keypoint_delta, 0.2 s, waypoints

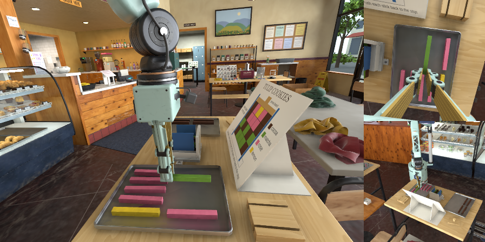R -56 289 411, 0 100 0, -12 0 -99, 12. Base. Camera 367, -2 33 94, 100 5 0

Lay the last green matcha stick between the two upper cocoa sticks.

R492480548498501496499501505 B500500500
